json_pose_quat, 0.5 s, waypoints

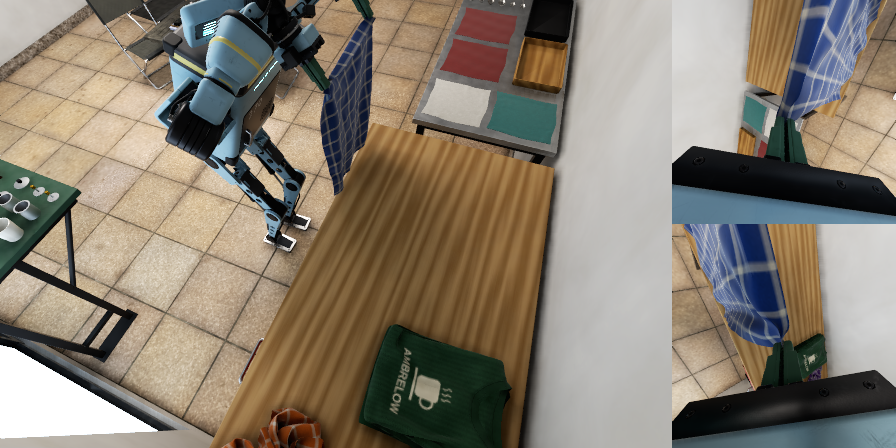R 442 -161 1317, 57 -1 -82, 82 1 57, 2. L 440 158 1319, 57 0 -82, -82 0 -57, 2. Base. Camera 773 -795 1852, -24 45 -86, 92 39 -5
{"right": {"position": [0.442, -0.161, 1.317], "rotation": [0.216, 0.670, 0.678, 0.210], "gripper": 0.002}, "left": {"position": [0.440, 0.158, 1.319], "rotation": [0.211, -0.675, 0.674, -0.214], "gripper": 0.002}, "base": [0.000, 0.000, 0.000]}

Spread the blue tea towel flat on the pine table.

{"right": {"position": [0.442, -0.162, 1.317], "rotation": [0.217, 0.670, 0.678, 0.210], "gripper": 0.000}, "left": {"rotation": [0.212, -0.675, 0.674, -0.214], "gripper": 0.001}, "base": [-0.014, 0.037, 0.000]}
